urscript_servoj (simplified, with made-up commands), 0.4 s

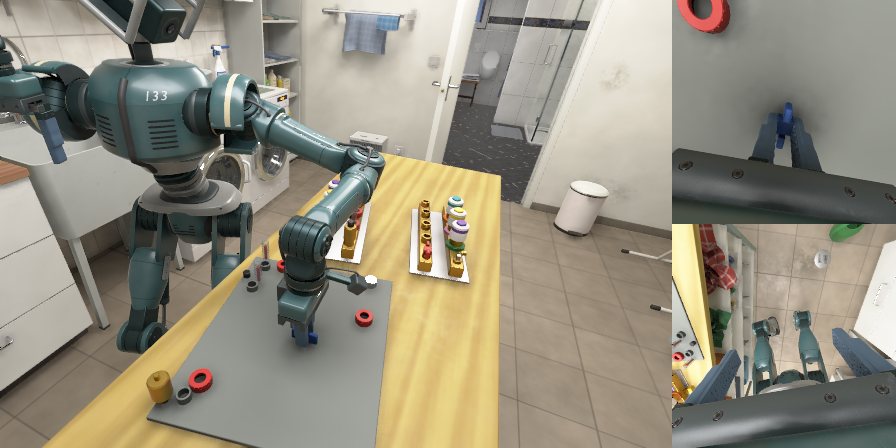R joints 122 27 -88 107 -58 97 -98, 347 -63 1152, 0 0 -100, 0 -100 0, 110. L joints 53 69 -54 94 -103 91 95, 446 424 883, 0 0 -100, 96 -27 0, 17. Torso joints 383. Base. Camera 870 473 1383, -85 -1 -52, -5 100 6
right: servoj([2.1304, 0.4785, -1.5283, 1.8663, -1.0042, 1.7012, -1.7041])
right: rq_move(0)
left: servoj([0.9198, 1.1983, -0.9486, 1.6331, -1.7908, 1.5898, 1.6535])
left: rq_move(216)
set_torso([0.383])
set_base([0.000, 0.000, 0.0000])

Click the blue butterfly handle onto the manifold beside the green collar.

left: servoj([0.9748, 1.2236, -0.9171, 1.6580, -1.7539, 1.6717, 1.6182])
left: rq_move(255)
set_base([0.000, 0.000, 0.0002])
